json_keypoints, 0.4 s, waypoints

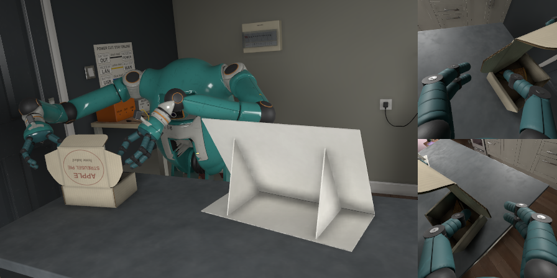R 641 -238 154, 50 60 -62, 68 -72 -15, 58, tips 0 -38 145, 12 37 147, -12 37 146. L 614 38 155, 60 -50 -63, -55 -83 14, 58, tips 0 38 146, 12 -37 146, -12 -37 146. Base. Camera 1510 636 471, -91 -33 -26, -32 94 -9
{"right": {"points": [580.6, -309.8, 228.8, 614.4, -209.4, 160.1, 667.5, -265.8, 148.4], "thumb": [0.0, -38.2, 145.5], "index": [11.5, 37.2, 146.8], "middle": [-11.5, 37.2, 146.2]}, "left": {"points": [542.2, 98.1, 230.3, 592.5, 5.5, 160.8, 635.2, 70.0, 149.7], "thumb": [0.0, 38.1, 145.6], "index": [11.5, -37.2, 146.3], "middle": [-11.5, -37.3, 146.5]}, "base": [0.0, 0.0, 0.000]}

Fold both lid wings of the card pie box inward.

{"right": {"points": [581.8, -271.1, 216.0, 625.9, -175.9, 148.0, 669.9, -230.3, 137.1], "thumb": [0.0, -32.9, 144.9], "index": [11.5, 32.6, 146.2], "middle": [-11.5, 33.0, 146.0]}, "left": {"points": [566.3, 64.3, 215.8, 618.8, -25.7, 146.7, 657.5, 32.6, 136.3], "thumb": [0.0, 32.9, 145.1], "index": [11.5, -32.9, 146.2], "middle": [-11.5, -34.1, 146.5]}, "base": [0.1, 0.2, 0.000]}
